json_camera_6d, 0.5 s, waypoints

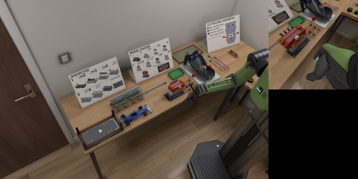R 402 89 1639, -57 60 56, 57 -20 80, 40, tips 15 9 125, 15 84 126, 6 43 74, -10 40 66. Base. Camera 1447, 0 -64 -77
{"arm": {"position": [0.402, 0.089, 1.639], "rotation": [-0.589, -0.776, 0.228, 0.569, -0.198, 0.798], "gripper": 0.040, "thumb": [0.015, 0.009, 0.125], "index": [0.015, 0.084, 0.126], "middle": [0.006, 0.043, 0.074], "ring": [-0.010, 0.040, 0.066]}, "base": [0.000, 0.000, 0.000]}

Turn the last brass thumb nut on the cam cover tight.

{"done": true}
